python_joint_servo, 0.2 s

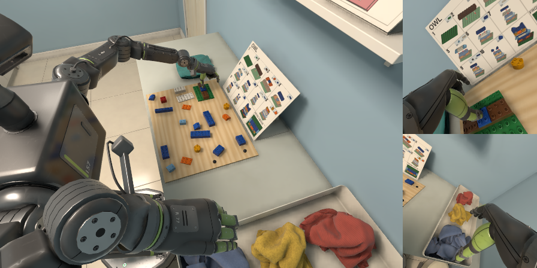R joints 3 124 27 128 -74 64 -128, 371 -261 414, 0 0 -100, 100 0 0, 96, tips 15 -12 123, 21 106 124, 4 106 125, -13 107 122, -28 104 102. L joints 57 71 -77 67 83 -22 6, 555 552 69, 17 1 -99, -98 -12 -17, 49, tips 17 -3 125, 15 -91 126, 7 -43 74, -10 -40 66, -21 -39 60. Torso joints 436. Base. Camera 377 -349 820, 7 59 -80, 99 -16 -3
right.servo_j([0.048, 2.172, 0.471, 2.237, -1.289, 1.114, -2.227])
right.gripper.move(0.096)
right.move_thumb(0.015, -0.012, 0.123)
right.move_index(0.021, 0.106, 0.124)
right.move_middle(0.004, 0.106, 0.125)
right.move_ring(-0.013, 0.107, 0.122)
right.move_little(-0.028, 0.104, 0.102)
left.servo_j([0.991, 1.234, -1.342, 1.177, 1.442, -0.388, 0.110])
left.gripper.move(0.049)
left.move_thumb(0.017, -0.003, 0.125)
left.move_index(0.015, -0.091, 0.126)
left.move_middle(0.007, -0.043, 0.074)
left.move_ring(-0.010, -0.040, 0.066)
left.move_little(-0.021, -0.039, 0.060)
torso.move(0.436)
base.move(0.000, 0.000, 0.000)

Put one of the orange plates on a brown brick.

left.servo_j([0.993, 1.238, -1.339, 1.181, 1.441, -0.386, 0.111])
left.gripper.move(0.050)
left.move_thumb(0.015, -0.002, 0.124)
left.move_index(0.015, -0.092, 0.125)
left.move_middle(0.007, -0.044, 0.073)
left.move_ring(-0.010, -0.040, 0.065)
